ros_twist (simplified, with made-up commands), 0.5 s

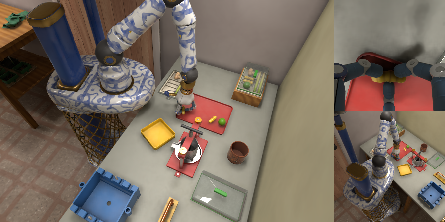R 377 35 12, -7 -1 -100, 38 92 -4, 21, tips 0 -19 132, 15 8 132, -17 9 133. Base. Camera 446 -669 882, -13 61 -78, 98 21 0

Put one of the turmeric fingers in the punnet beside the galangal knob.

twist: {linear: {x: -0.002, y: 0.004, z: 0.050}, angular: {x: 0.00, y: 0.00, z: -0.04}}
gripper: {position: 0.006}
thumb: {thumb_x: 0.000, thumb_y: 0.000, thumb_z: 0.000}
index: {index_x: -0.001, index_y: 0.003, index_z: 0.001}
middle: {middle_x: 0.000, middle_y: 0.000, middle_z: 0.000}
cmd_vel: {linear: {x: 0.000, y: 0.000}, angular: {z: 0.000}}
